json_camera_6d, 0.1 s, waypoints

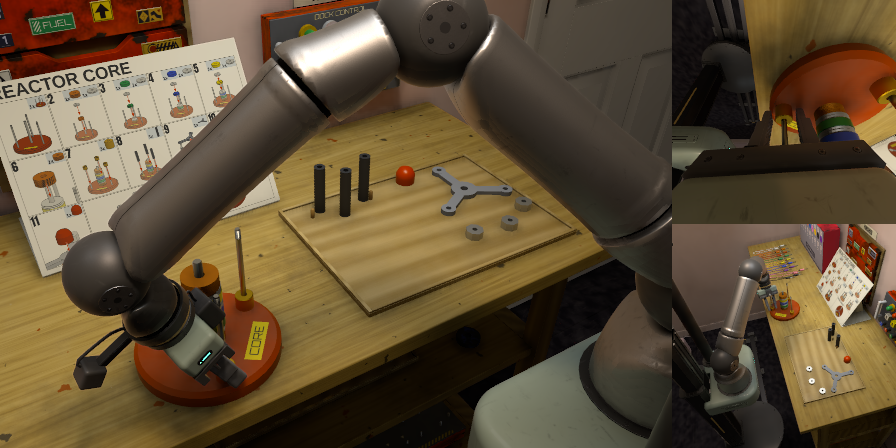R -131 166 761, 34 54 76, -66 -44 61, 33. Base. Camera 1479, 1 -82 -58
{"arm": {"position": [-0.131, 0.166, 0.761], "rotation": [-0.664, 0.717, -0.211, -0.663, -0.436, 0.609], "gripper": 0.033}, "base": [0.000, 0.000, 0.000]}

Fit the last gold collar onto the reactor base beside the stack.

{"arm": {"position": [-0.131, 0.166, 0.761], "rotation": [-0.664, 0.717, -0.211, -0.663, -0.435, 0.609], "gripper": 0.037}, "base": [0.000, 0.000, 0.000]}
